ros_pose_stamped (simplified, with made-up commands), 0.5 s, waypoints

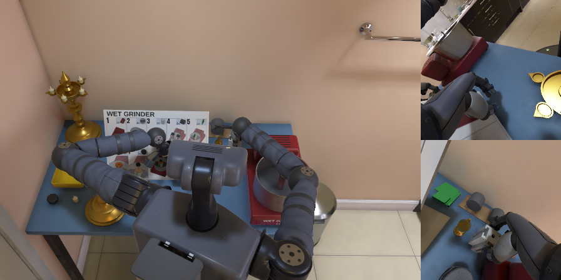R 631 141 87, -1 0 -100, 93 36 -1, 40, tips 15 20 124, 24 74 125, 6 74 125, -10 40 62, -21 39 56. L 370 251 56, 0 0 -100, -12 99 0, 20, tips 15 -30 124, 24 -65 125, 6 -65 125, -10 -41 66, -22 -39 59. Base. Camera -359 -203 1254, 60 28 -75, 45 -89 3
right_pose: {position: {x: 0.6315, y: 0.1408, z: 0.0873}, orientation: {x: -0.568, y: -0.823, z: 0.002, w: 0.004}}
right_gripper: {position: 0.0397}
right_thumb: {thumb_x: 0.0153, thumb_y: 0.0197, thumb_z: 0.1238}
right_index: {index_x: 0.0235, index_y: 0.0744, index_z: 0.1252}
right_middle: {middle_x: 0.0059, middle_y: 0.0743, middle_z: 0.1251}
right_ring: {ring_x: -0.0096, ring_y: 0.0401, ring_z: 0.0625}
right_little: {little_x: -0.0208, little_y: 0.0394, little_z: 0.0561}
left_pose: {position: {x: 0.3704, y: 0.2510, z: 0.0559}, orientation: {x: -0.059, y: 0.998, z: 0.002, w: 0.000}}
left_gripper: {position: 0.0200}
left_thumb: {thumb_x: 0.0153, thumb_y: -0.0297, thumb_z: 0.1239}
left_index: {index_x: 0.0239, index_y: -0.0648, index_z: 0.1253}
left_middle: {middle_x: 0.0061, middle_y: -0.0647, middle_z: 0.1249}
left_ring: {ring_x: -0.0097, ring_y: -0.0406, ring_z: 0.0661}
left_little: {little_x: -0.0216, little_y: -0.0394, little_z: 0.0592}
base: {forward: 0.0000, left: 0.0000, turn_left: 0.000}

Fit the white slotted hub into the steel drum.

right_pose: {position: {x: 0.6156, y: 0.1140, z: 0.2006}, orientation: {x: -0.571, y: -0.821, z: -0.002, w: 0.001}}
right_gripper: {position: 0.0251}
right_thumb: {thumb_x: 0.0170, thumb_y: 0.0400, thumb_z: 0.1191}
right_index: {index_x: 0.0225, index_y: 0.0632, index_z: 0.1233}
right_middle: {middle_x: 0.0055, middle_y: 0.0632, middle_z: 0.1222}
right_ring: {ring_x: -0.0096, ring_y: 0.0405, ring_z: 0.0581}
right_little: {little_x: -0.0212, little_y: 0.0407, little_z: 0.0524}
left_pose: {position: {x: 0.3701, y: 0.2509, z: 0.0562}, orientation: {x: -0.062, y: 0.998, z: 0.002, w: -0.002}}
left_gripper: {position: 0.0204}
left_thumb: {thumb_x: 0.0154, thumb_y: -0.0296, thumb_z: 0.1239}
left_middle: {middle_x: 0.0062, middle_y: -0.0649, middle_z: 0.1252}
left_ring: {ring_x: -0.0097, ring_y: -0.0406, ring_z: 0.0662}
left_little: {little_x: -0.0213, little_y: -0.0395, little_z: 0.0585}
